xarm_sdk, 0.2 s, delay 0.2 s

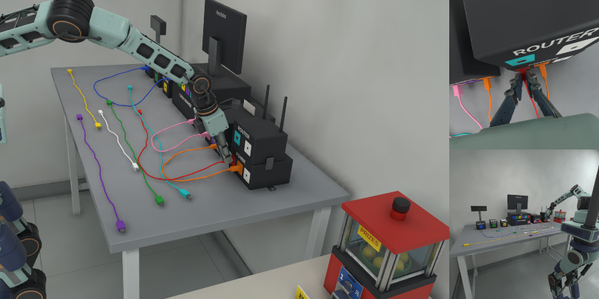R 701 -227 908, 41 5 -91, 2 -100 -4, 12. Base. Camera 155 -1297 1547, 40 79 -46, 91 -41 8
arm.set_servo_cartesian([700.5, -226.8, 908.1, -177.4, -24.5, 0.3])
arm.set_gripper_position(73)
base.move(0.0, 0.0, 0.0)

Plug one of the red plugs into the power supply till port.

arm.set_servo_cartesian([697.8, -226.5, 907.8, -177.4, -24.0, 0.3])
arm.set_gripper_position(166)
base.move(-0.3, 0.0, 0.0)
